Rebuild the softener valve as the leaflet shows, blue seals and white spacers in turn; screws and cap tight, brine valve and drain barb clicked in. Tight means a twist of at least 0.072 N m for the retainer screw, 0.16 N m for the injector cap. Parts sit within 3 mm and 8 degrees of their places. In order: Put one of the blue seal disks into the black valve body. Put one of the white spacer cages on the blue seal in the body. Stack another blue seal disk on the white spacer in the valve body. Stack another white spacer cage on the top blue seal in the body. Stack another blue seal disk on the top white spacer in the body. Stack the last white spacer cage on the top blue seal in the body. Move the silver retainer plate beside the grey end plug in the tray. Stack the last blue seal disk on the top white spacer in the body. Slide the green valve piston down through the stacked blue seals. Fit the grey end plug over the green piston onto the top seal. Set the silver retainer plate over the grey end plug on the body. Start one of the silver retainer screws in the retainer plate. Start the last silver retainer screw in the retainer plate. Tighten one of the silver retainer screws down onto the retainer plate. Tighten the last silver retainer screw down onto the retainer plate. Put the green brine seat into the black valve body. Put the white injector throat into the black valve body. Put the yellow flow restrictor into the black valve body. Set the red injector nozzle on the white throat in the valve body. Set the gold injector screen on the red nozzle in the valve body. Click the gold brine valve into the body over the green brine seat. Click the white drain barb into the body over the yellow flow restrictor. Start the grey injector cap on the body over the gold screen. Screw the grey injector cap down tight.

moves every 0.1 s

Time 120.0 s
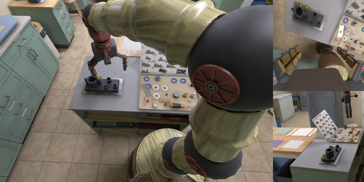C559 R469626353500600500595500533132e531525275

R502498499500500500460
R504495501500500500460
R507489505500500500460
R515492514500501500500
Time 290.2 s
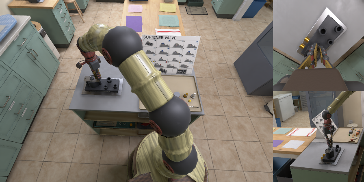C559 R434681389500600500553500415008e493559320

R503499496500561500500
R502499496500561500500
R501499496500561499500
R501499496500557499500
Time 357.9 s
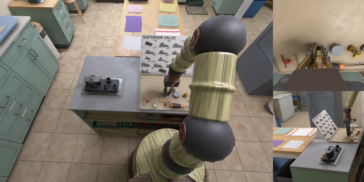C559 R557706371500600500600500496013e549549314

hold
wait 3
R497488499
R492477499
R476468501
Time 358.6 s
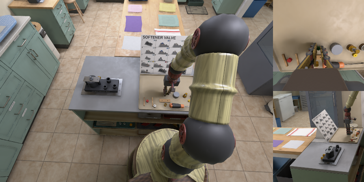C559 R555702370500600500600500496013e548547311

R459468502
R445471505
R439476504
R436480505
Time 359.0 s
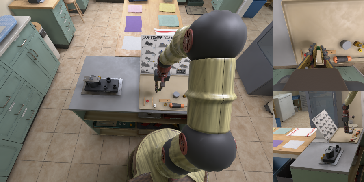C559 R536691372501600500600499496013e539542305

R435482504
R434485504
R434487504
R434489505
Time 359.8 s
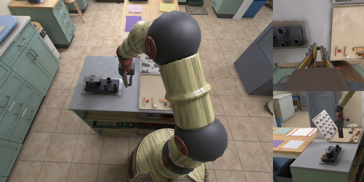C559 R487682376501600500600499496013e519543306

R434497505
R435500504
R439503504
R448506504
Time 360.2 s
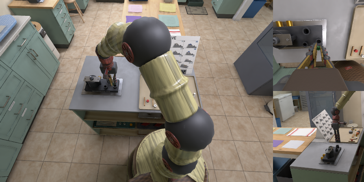C559 R458682378501600500600499496013e506549311

R459508503
R473510502
R485510501
R494507500
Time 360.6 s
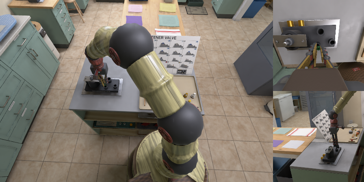C559 R446686379501600500600499496013e499554314

hold
hold
hold
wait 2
R503498499
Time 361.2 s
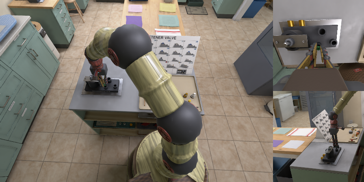C559 R445687379500600500600500496013e498555314

hold
hold
hold
hold
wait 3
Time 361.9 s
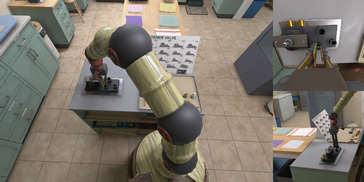C559 R445687379500600500600500496013e499554314

R501503499
R501508498
R501510498
R501507499
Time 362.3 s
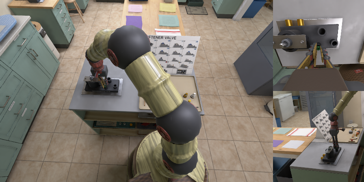C559 R445690378500600500600500496013e498556315

hold
hold
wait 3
R501499499500500500510
R501499499500500500507
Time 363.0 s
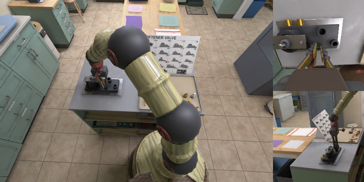C559 R445691379500600500600500496013e497556315

hold
R502498499
hold
hold
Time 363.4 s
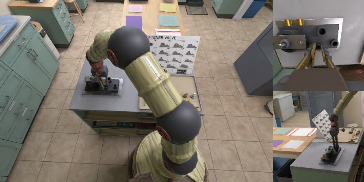C559 R445691378500600500600500496020e497556315

hold
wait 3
R501488499500500500505
R503477499
R514472495500499501500
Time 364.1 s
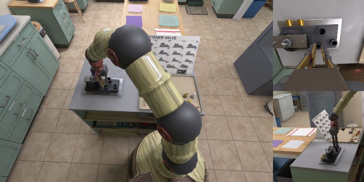C559 R445688378500600500600500496020e499554314

R529477489500497500500
R546484483500492500500
R557488479500488500500
R564495476499485500500
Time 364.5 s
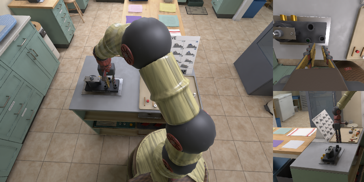C559 R461680373499600500600501506025e510546306

R565498476500483499500
R565502476500480499500
R565503476500479499500
R565506476499479499500
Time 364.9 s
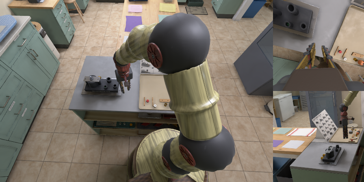C559 R483681365499600501596501528025e523539297

R565508476499479499500
R565511476500480499500
R564513476500481499500
R562516477500484499500
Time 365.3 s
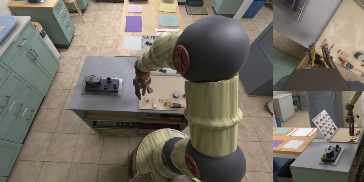C559 R511686355499600500582501557025e532537291

R558519478500486499500
R548522482500491498500
R537523486500495498500
R523522492
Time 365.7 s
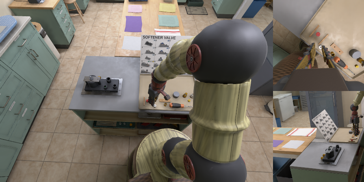C558 R530694348499600500574501567025e538538291

R513518496500499499500
R505509499
hold
R500499499
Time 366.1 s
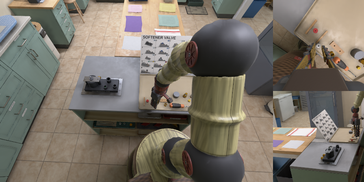C559 R534699346500600500573500568025e539540294

hold
hold
hold
hold
hold
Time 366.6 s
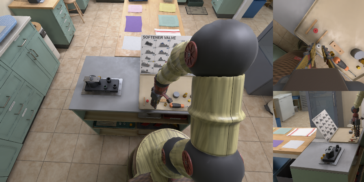C559 R534700346500600500573500568025e538540295

hold
R501501500500484500500
R501503501500468500500
R500504501500458500500
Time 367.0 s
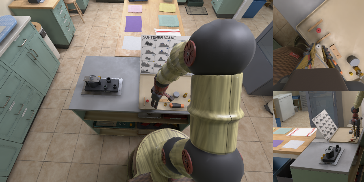C559 R534701347500600500552500586025e538541296

R500504501500457500500
R500505501500462500500
R501507500500471500500
R501507500500484500500
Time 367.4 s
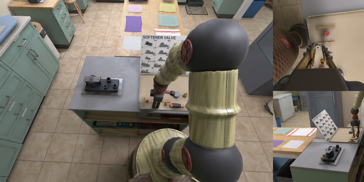C559 R534704347500600500506500600025e538542299

R501507499500494501500
hold
hold
hold
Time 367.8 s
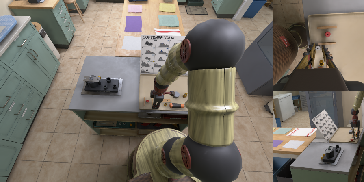C559 R534705347500600500504500600025e538543300

hold
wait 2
R500499500500500500489
hold
hold
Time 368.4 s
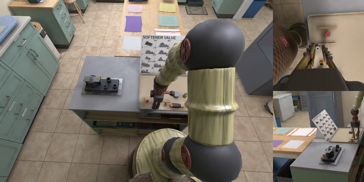C559 R533705348500600500504500600025e538543301

hold
hold
hold
hold
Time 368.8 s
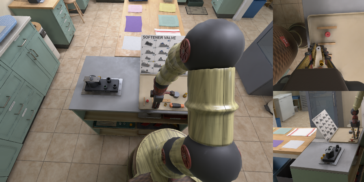C559 R533705348500600500504500600017e538543301

hold
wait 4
R500488499
R497476500
R486465507
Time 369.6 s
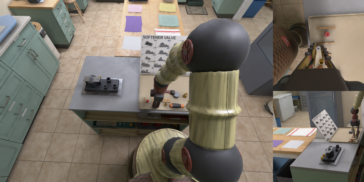C559 R533701347500600500504500600017e538541296

R473464514
R459466523
R450472528
R444477531
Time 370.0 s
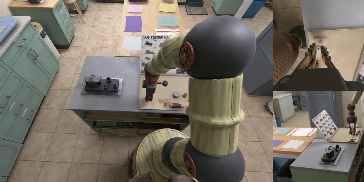C558 R518688356501600500504500600017e534537293

R443481532
R442483532
R442486532501500501500
R442488531
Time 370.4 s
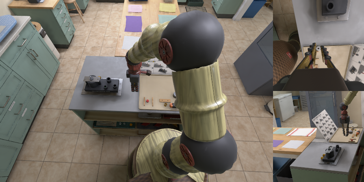C559 R498682367501600500504500600017e525539300

R442491532
R441493532
R442495533
R443498532
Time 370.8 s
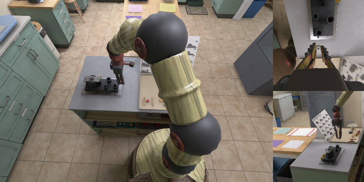C559 R475678379501600500504500600017e513545310

R446501530
R453505525
R463508520
R476511513
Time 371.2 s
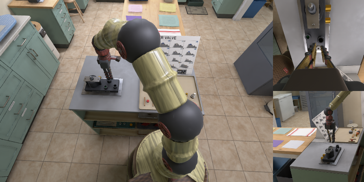C559 R453680391501600500504500600017e503554318

R488511507
R496507502
hold
hold
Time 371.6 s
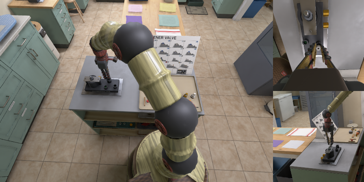C559 R449683393500600500504500600017e500557321

hold
R501499500
hold
hold
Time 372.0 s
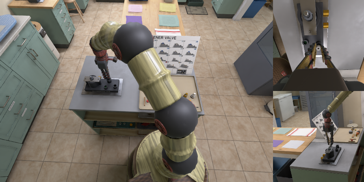C559 R449684394500600500504500600017e500558321

R502498500
hold
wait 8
R502498498
hold
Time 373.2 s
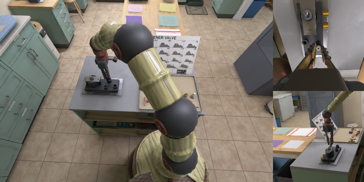C559 R449683394500600500504500600017e500558321

hold
hold
R501503499
R502507499
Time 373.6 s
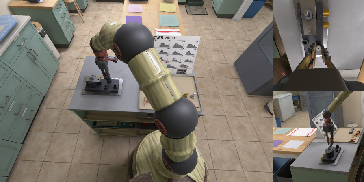C559 R449685394500600500504500600017e500558321

R502508499
R502505499
R502504499
R501504499
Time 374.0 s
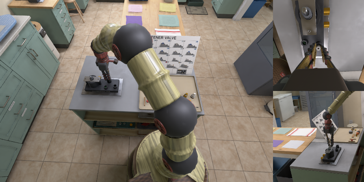C559 R450687394500600500504500600017e500559322

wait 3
R502498499
hold
R502498499500500500510
R502498499500500500507
hold
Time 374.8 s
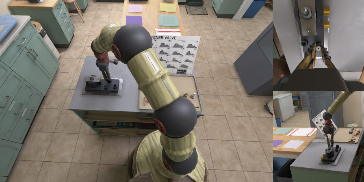C559 R450688393500600500504500600017e500559322

hold
hold
hold
hold
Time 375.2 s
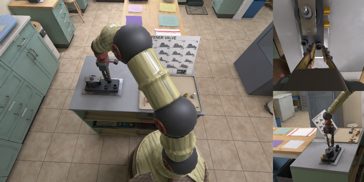C559 R450688393500600500504500600025e499559322

hold
hold
hold
R505490497500500500503
R511483494
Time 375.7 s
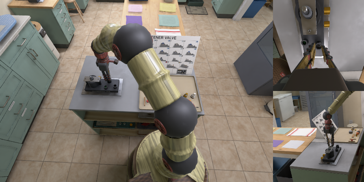C559 R450688393500600500504500600025e500559322

R526480488500502500500
R542484481500505500500
R555488477500509500500
R561491475499512500500
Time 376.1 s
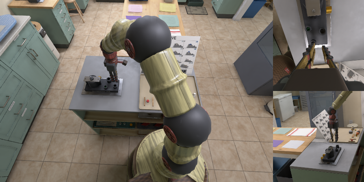C559 R464681387500600501510499599027e509550315

R563495475499515500500
R563497476499517499500
R564498477500519499500
R564499478500520499500
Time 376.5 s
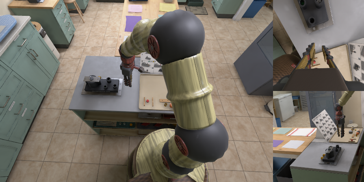C559 R492681377499600501536500593028e522542306

R565500479499521499500
R565501480499521499500
R566502482499522499500
R566503482500522499500
